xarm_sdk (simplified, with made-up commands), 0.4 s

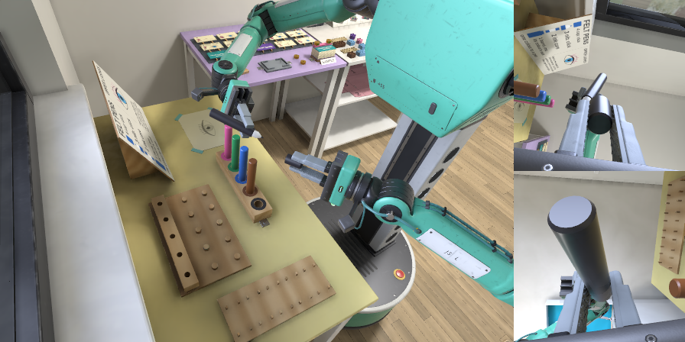R 483 -157 249, 22 97 -9, 21 -14 -97, 22. L 450 0 259, 50 -86 -1, 1 0 100, 22. Base. Camera 812 344 733, -41 -55 -72, -85 53 8
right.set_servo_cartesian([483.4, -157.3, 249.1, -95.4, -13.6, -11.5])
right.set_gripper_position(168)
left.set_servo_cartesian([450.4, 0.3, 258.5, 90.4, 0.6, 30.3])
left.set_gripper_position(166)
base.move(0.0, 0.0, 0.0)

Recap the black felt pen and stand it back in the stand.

right.set_servo_cartesian([493.8, -95.0, 258.2, -90.7, -1.8, -19.0])
right.set_gripper_position(0)
left.set_servo_cartesian([450.4, 0.6, 258.6, 90.3, 0.6, 30.3])
left.set_gripper_position(0)
base.move(0.1, 0.0, 0.0)
